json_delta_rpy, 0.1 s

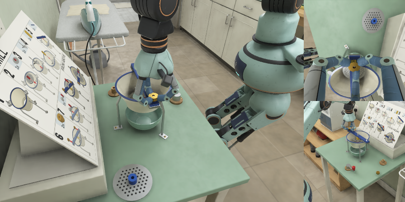R 426 470 924, -1 0 -100, 99 -12 -1, 18, tips 0 -17 131, 16 6 130, -11 11 130. Camera 392 900 1263, 7 -78 -62, -99 -10 2

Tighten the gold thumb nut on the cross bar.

{"arm": {"grip": 0.02, "thumb": {"thumb_x": 0.0, "thumb_y": -9.1, "thumb_z": 7.0}, "index": {"index_x": 12.4, "index_y": 3.9, "index_z": 11.0}, "middle": {"middle_x": -10.1, "middle_y": 8.9, "middle_z": 12.0}}}
